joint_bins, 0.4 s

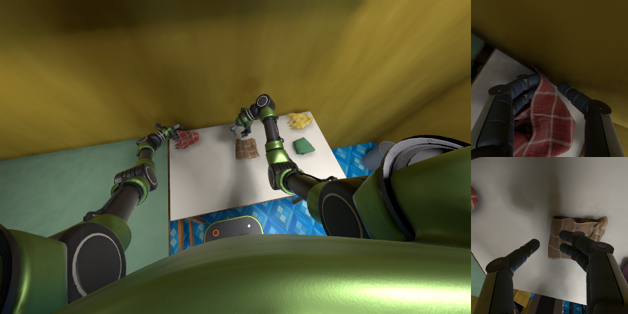R joints 4 24 78 55 -100 97, 608 -132 110, -1 24 -97, 1 -97 -24, 30, tips 0 -24 145, 12 23 146, -12 23 146. L joints 15 37 27 95 -64 49, 758 223 31, 57 -41 -71, 32 -68 66, 25, tips 0 21 145, 12 -20 147, -12 -21 147. Torso joints 647. Base. Head -11 63. Camera 97 -12 853, 44 -9 -89, -19 -98 0

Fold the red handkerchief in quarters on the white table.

128 128 128 128 128 128 61 128 128 128 128 128 128 128 128 128 127 126 131 127 129 130 51 128 128 128 128 128 128 128 128 128 128 128 128 128 128 128
